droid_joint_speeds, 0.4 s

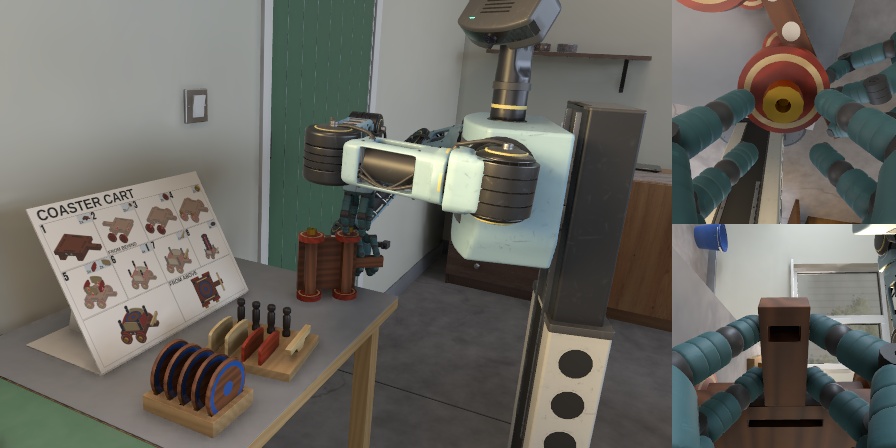R joints 72 62 -122 86 -3 85 41, 305 -190 76, -40 91 0, 0 0 100, 19, tips 18 -17 130, 19 18 130, -19 18 130, -19 -17 130. L joints 92 -10 -88 87 -89 93 4, 331 -144 171, 2 1 -100, -6 -100 -2, 33, tips 19 25 131, 19 -24 131, -19 -24 131, -19 25 131. Torso joints 681. Base. Camera 157 1051 533, 17 -94 -28, -98 -20 5

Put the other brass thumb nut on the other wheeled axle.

[0.00, 0.00, 0.00, 0.00, 0.00, 0.00, 0.00, 0.96, 0.000, 0.000, 0.000, 0.000, 0.000, 0.000, 0.000, 0.000, 0.000, 0.000, 0.000, 0.000, 0.02, -0.14, -0.02, -0.26, 0.05, 0.00, 1.89, 0.70, 0.000, 0.000, 0.000, 0.000, 0.000, 0.000, 0.000, 0.000, 0.000, 0.000, 0.000, 0.000, 0.000, 0.000, 0.000, 0.000]
